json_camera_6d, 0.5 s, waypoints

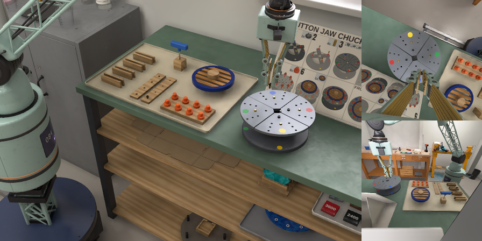R 303 -140 1511, 2 78 63, -95 -19 26, 7. Base. Camera 1025, -4 -78 -62
{"arm": {"position": [0.303, -0.140, 1.511], "rotation": [-0.323, 0.597, -0.735, -0.946, -0.191, 0.261], "gripper": 0.007}, "base": [0.000, 0.000, 0.000]}

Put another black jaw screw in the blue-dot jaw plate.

{"arm": {"position": [0.326, -0.106, 1.518], "rotation": [-0.324, 0.595, -0.736, -0.945, -0.177, 0.274], "gripper": 0.000}, "base": [0.000, 0.000, 0.000]}
